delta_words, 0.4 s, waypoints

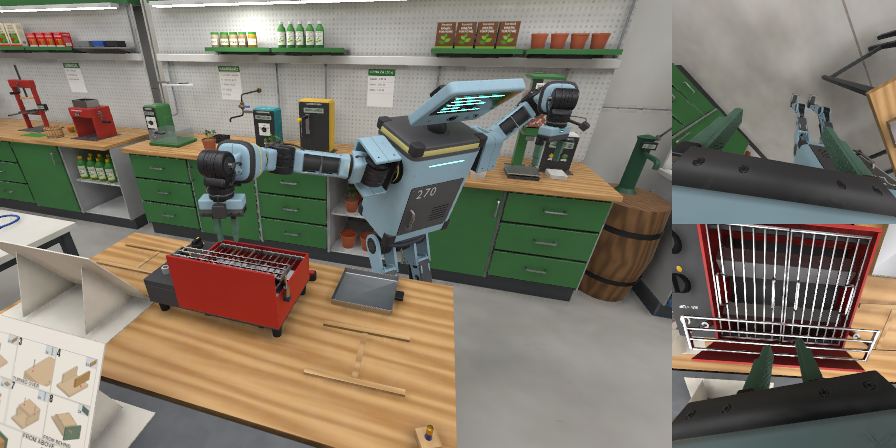R -297 467 821, 0 100 0, 100 0 2, 32. L 762 357 1201, 0 100 0, -88 0 -47, 110. Base. Camera 1615, 0 46 89, 100 0 0

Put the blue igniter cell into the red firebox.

R right 0 L right 0 B518501518
